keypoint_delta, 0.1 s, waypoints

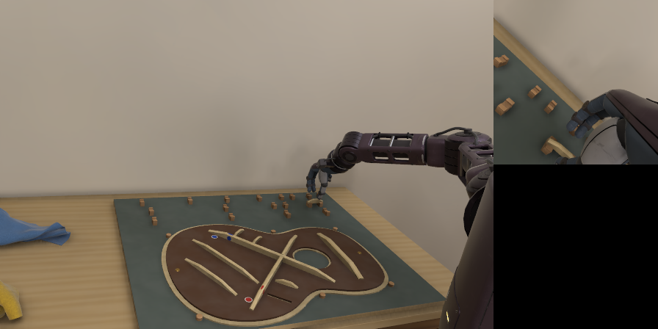R 260 498 1166, -2 100 5, -37 -5 93, 30, tips 13 18 105, 20 61 106, 5 61 105, -8 34 55, -18 33 50. Base. Camera 558, 5 35 93, 99 -13 0

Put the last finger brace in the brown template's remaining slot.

R505507508502500497500499506t500500500i500501500m500500500r500500500l500500500 B500499500
